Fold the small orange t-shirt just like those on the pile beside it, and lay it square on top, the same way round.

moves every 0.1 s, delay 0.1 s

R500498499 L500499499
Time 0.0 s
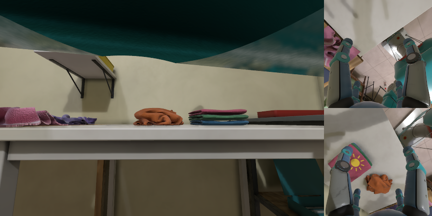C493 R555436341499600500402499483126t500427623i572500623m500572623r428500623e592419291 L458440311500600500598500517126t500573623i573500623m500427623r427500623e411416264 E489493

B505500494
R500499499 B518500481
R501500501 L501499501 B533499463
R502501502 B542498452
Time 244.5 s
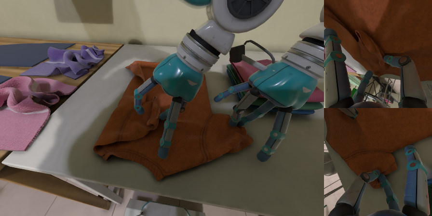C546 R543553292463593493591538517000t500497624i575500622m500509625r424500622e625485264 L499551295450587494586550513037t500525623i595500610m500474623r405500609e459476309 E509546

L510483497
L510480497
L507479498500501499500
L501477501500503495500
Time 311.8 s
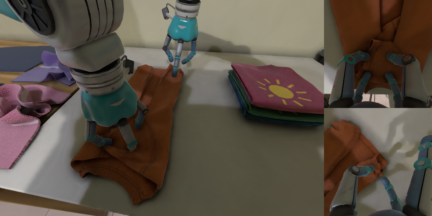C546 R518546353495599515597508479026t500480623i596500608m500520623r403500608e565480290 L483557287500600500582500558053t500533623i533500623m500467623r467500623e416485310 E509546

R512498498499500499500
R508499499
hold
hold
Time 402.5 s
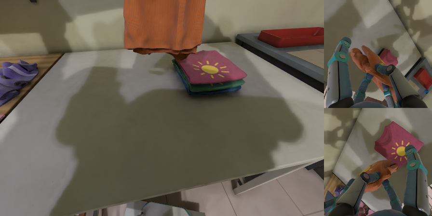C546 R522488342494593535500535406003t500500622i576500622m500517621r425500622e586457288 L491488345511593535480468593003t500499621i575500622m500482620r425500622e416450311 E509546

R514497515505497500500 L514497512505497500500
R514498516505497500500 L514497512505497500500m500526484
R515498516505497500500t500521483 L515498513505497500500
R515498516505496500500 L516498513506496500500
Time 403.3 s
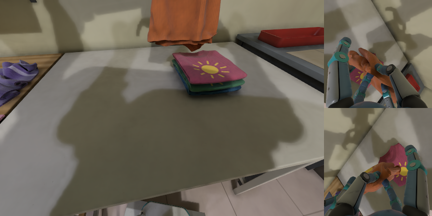C546 R535487357490587548509548413003t500500622i576500622m500516621r425500622e594458286 L505487357507587549471455584003t500499621i575500622m500483620r425500622e431450312 E509546

R514498516506497500500 L514497513506497500500
R512498516505497500500 L512497512505497500500
R511498515505497501500 L511498512505497500500
R510499515505497501500 L510499512506497501500
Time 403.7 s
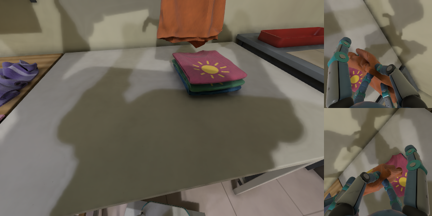C546 R541487365487584553513555417003t500500622i576500622m500516621r425500622e597460285 L511487363504583556467448579003t500499621i575500622m500483619r425500622e439450312 E509546

R511499515506497500500 L509499511506497501500
R509499515506497500500 L508499510506498500500
R508499514506498501500 L507499510505498501500
R507500513506498501500 L506500510505498501500
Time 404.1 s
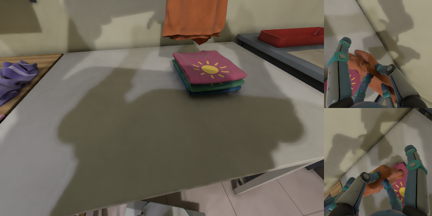C546 R546487372484579559517561423003t500500622i576500622m500516620r425500622e598462285 L515487369501578563465442573003t500499621i575500622m500483619r425500622e446450311 E509546

R507500513505498501500 L507500509505499501500
R505500512505498501500 L505500509505499501500
R504500510505498501500 L504500508504498500500
R505500510504498500500 L504500507504498500500
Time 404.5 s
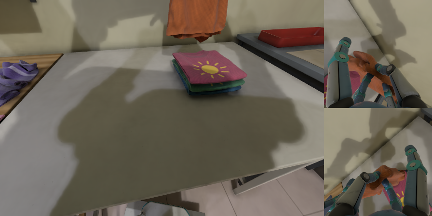C546 R549487378481574565518567428003t500500622i576500622m500516620r425500622e599464285 L518488374498573568464436568003t500499621i575500622m500483619r425500622e451451310 E509546

R505499509504499500500 L504499506503499500500
R502499504 L502498503502499500500
hold
R500498499
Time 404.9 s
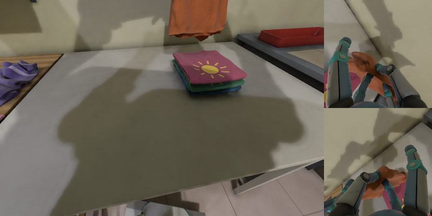C546 R551488382480570568519571432003t500500622i576500622m500516620r425500622e599465285 L519488377497571571462434565003t500499621i575500622m500483619r425500622e455452310 E509546

hold
hold
hold
R499497499
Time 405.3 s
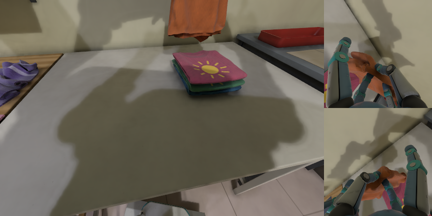C546 R551488382480570568519571432003t500500622i576500622m500516620r425500622e599465285 L519488377496570571462433564003t500499621i575500622m500483619r425500622e455452310 E509546

hold
R499498499
hold
L500499499
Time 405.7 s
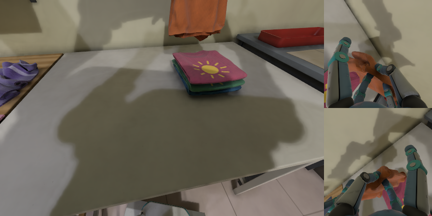C546 R551488382480570568519571432003t500500622i576500622m500516620r425500622e598465285 L519488377497570571462433564003t500499621i575500622m500483619r425500622e455452310 E509546

hold
hold
hold
hold
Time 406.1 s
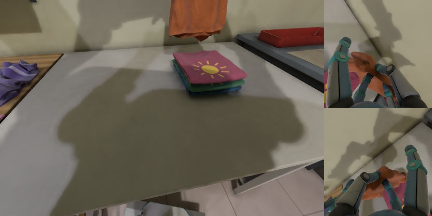C546 R550488382480570568519571432003t500500622i576500622m500516620r425500622e598465285 L519488377496570571462433564003t500499621i575500622m500483619r425500622e455452310 E509546

hold
hold
hold
hold
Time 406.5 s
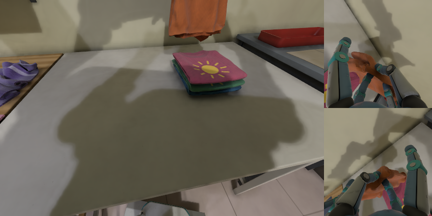C546 R550488382480570568519571432003t500500622i576500622m500516620r425500622e598465285 L519488377496570571462433564003t500499621i575500622m500483619r425500622e455452310 E509546

hold
hold
R500500501501499501500 L500500502501500501500
R500501503502499501500 L500501504502500501500
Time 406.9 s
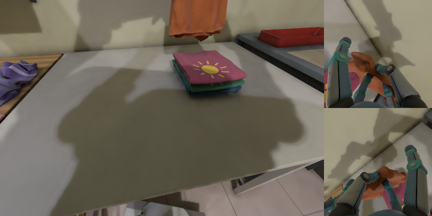C546 R550488382480570568519571432003t500500622i576500622m500516620r425500622e598465285 L519488377496570571462433564003t500499621i575500622m500483619r425500622e455452310 E509546

R500503505503500500500 L500503505503500501500
R500503505503500500500 L500503505504501500500
R500504505503500501500m500473482 L500504505504501500500
R500504505504500501500 L500504505504500501500
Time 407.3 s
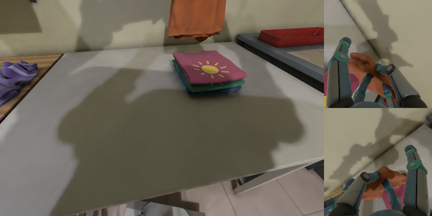C546 R551490385479567571518574435003t500500622i576500622m500516620r425500622e598467285 L519490380496567574463430561003t500499621i575500622m500483619r425500622e455454310 E509546

R500506505504500501500 L500505505504500501500
R500506505505499501500 L500505505504500501500
R500506504505499501500 L500506505505500501500
R500506502504500501500 L500507503505500501500
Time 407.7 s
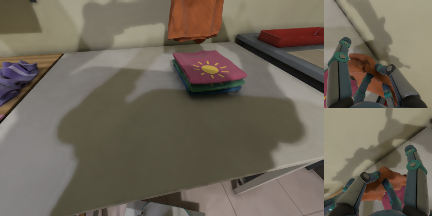C546 R551493388477562575518578440003t500500622i576500622m500516620r425500622e598470285 L520493382495562578464426557003t500499621i575500622m500483619r425500622e456456310 E509546

R500507501504500501500 L500508501504500501500
R500508501505500501500 L500508501504500501500
R500510500504500501500 L500510500504500501500
R500512499504500501500 L500511499504500500500
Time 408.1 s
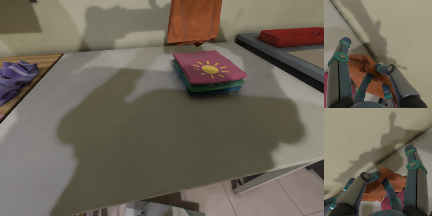C546 R551497389477557579517582445003t500499622i576500622m500516620r425500622e599474284 L520497384494557582465422552003t500499621i575500622m500483619r425500622e457458310 E509546

R499514498 L500513498504500500500
R500514498503500501500 L500514498503500501500
R500513497504500501500 L500513498503500501500m500525485
R500511497504500500500m500473483 L499511498503500501500
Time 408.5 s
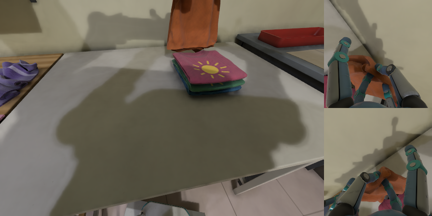C546 R551504389476553581515585449003t500499622i576500622m500516620r425500622e600479283 L520504383494553585466419548003t500499621i575500622m500483619r425500622e457462310 E509546

R500507497503500500500 L500508497503500501500
R500503496 L500504496
R502501492 L501501493501500500500
R502500488 L502500489
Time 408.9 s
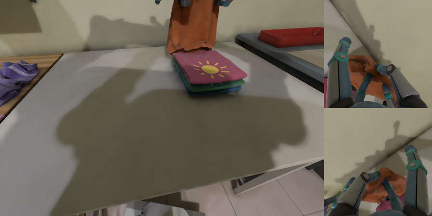C546 R551507387476550583515587452003t500499622i576500622m500515620r425500622e602483282 L520507382494550586466417545003t500499621i575500622m500483619r425500622e457465310 E509546

R502499485 L503499485
R503499483 L503499482
R504499481 L503499481
R504499480 L503499480
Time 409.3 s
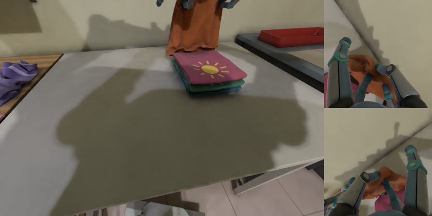C546 R552507381476550583515587452003t500499622i576500622m500515620r425500622e607485279 L521508376494550586466417545003t500499621i575500622m500483619r425500622e456464310 E509546

R503499481 L503499481
R503500482 L503500482
R503500484 L503501484
R502501485 L503501485
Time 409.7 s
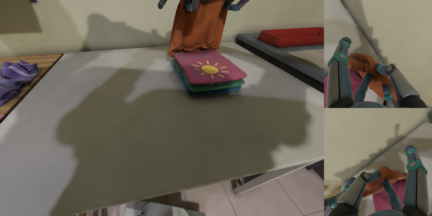C546 R554508373476550583515587452003t500499622i576500622m500515620r425500622e613487274 L522509368494550586466417545003t500499621i575500622m500483619r425500622e456464310 E509546

R502501486 L503501486e503497499
R503501486 L503502486
R502502486 L502502486
R502502487 L502502487
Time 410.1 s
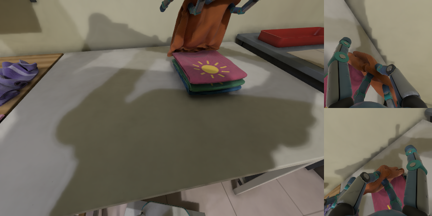C546 R555509367476550583515586452003t500499622i576500622m500515620r425500622e617488271 L523510362494550586466417545003t500499621i575500622m500483619r425500622e457463310 E509546

R502502488e508500493 L502502488
R502502489 L502503488
R502502489 L502503489
R501502490 L502502490
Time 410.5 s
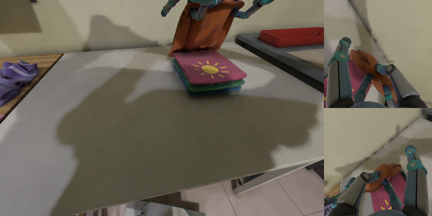C546 R556511362476550583516586452003t500499622i576500622m500515620r425500622e620489268 L524512357494550586466418545003t500499621i575500622m500483619r425500622e458464310 E509546

R501502490 L501502491
R502501491 L501502492
R501500495 L501500494
R500499498
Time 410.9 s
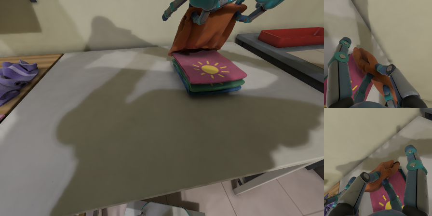C546 R556512359476550583516586452003t500499622i576500622m500515620r425500622e622491265 L525513354494550586466418545003t500499621i575500622m500483619r425500622e458465310 E509546

hold
hold
hold
hold
